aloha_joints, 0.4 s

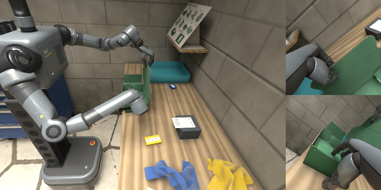R joints 26 29 -19 93 86 -77 -60, 554 -77 75, 2 34 -94, 2 94 34, 45, tips 17 6 124, 28 91 124, 6 43 75, -13 40 67. L joints 54 44 -40 109 42 -92 57, 627 110 269, 0 -1 -100, -100 0 0, 0, tips 17 -38 123, 24 -51 125, 6 -52 124, -13 -50 120. Torso joints 682. Base. Camera 532 -743 662, 7 80 -59, 100 -6 5
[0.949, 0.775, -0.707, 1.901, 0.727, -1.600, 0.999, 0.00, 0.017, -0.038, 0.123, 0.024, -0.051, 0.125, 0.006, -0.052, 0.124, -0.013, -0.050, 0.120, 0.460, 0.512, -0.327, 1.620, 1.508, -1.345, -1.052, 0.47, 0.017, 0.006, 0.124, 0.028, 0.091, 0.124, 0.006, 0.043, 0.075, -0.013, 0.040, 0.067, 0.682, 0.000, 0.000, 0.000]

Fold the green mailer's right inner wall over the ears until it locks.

[0.950, 0.773, -0.710, 1.886, 0.730, -1.595, 0.991, 0.00, 0.022, -0.071, 0.106, 0.022, -0.026, 0.112, 0.006, -0.049, 0.122, -0.013, -0.047, 0.119, 0.417, 0.547, -0.397, 1.759, 1.300, -1.277, -0.794, 0.35, 0.017, 0.002, 0.124, 0.027, 0.079, 0.126, 0.006, 0.043, 0.075, -0.013, 0.040, 0.067, 0.681, 0.000, 0.000, 0.000]
